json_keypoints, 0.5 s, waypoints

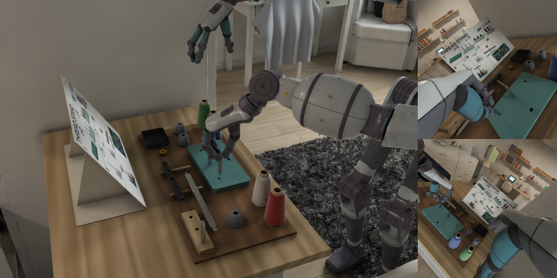R 549 -439 284, 0 0 -100, 100 0 0, 119, tips 21 -13 152, 30 130 154, 6 130 155. L 741 -138 122, 0 0 -100, -82 57 0, 1, tips 22 -46 153, 34 -67 155, 10 -68 155. Camera 1340 645 807, -49 -68 -54, -81 58 0
{"right": {"points": [549.3, -438.9, 404.1, 479.8, -438.8, 284.1, 618.8, -438.9, 284.1], "thumb": [21.3, -13.5, 151.9], "index": [30.0, 129.6, 153.6], "middle": [5.7, 130.3, 154.5]}, "left": {"points": [740.7, -137.8, 241.6, 732.3, -131.7, 121.6, 749.4, -143.6, 121.6], "thumb": [21.6, -46.3, 153.3], "index": [34.2, -66.7, 154.6], "middle": [9.5, -68.3, 154.9]}}

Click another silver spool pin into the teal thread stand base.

{"right": {"points": [548.9, -439.1, 404.1, 479.4, -439.0, 284.1, 618.4, -439.2, 284.1]}, "left": {"points": [743.6, -138.9, 231.6, 735.3, -133.1, 111.6, 751.7, -144.5, 111.6], "thumb": [21.9, -51.6, 151.6], "index": [33.2, -64.7, 153.9], "middle": [9.3, -65.4, 153.7]}}
